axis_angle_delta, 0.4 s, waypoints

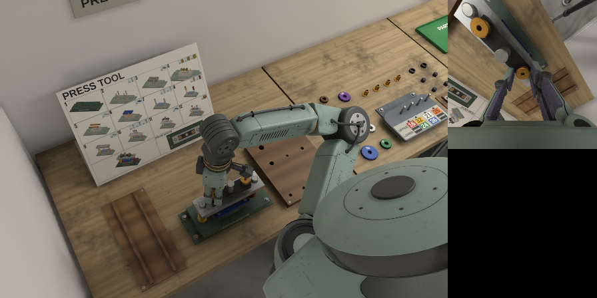R 499 25 1005, -1 0 -100, -64 77 0, 30. Base. Camera 135 382 1931, 40 -41 -82, -65 -76 6

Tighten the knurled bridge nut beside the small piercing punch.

position: 0.0 0.0 0.0; rotation: 0.01 0.00 1.00 50.1
base: 0.0 0.0 0.0
